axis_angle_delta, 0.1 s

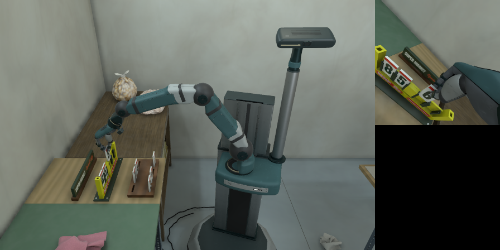R 253 -616 1004, -3 1 -100, 32 -95 -2, 1, tips 15 38 125, 20 55 125, 4 55 124. Base. Camera 1177 105 1803, -81 -27 -52, -31 95 -1

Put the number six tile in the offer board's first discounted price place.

position: -0.4 0.0 -0.1; rotation: 0.09 -0.43 -0.90 1.1; gripper: 0.0; thumb: 0.0 1.1 -0.4; index: 0.0 -0.6 -0.2; middle: 0.0 -0.4 -0.2
base: 0.0 0.0 0.0
